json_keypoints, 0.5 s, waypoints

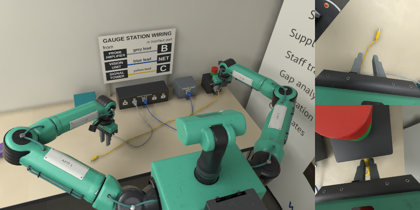R 750 -445 908, 22 1 -98, 1 -100 0, 11. L 476 284 959, -10 11 -99, 81 59 -1, 26. Base. Camera -353 314 1927, 70 -24 -67, -29 -96 3
{"right": {"points": [724.2, -445.9, 1025.0, 750.2, -429.6, 907.9, 750.6, -460.7, 907.8]}, "left": {"points": [487.2, 270.8, 1078.1, 494.2, 297.9, 959.1, 457.1, 270.6, 959.6]}, "base": [0.0, 0.0, 0.000]}

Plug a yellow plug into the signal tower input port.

{"right": {"points": [726.5, -444.7, 1024.6, 755.0, -434.8, 908.0, 755.2, -454.8, 908.0]}, "left": {"points": [471.4, 334.6, 1038.7, 481.5, 361.2, 919.9, 441.9, 337.7, 920.1]}, "base": [0.3, -0.1, 0.000]}
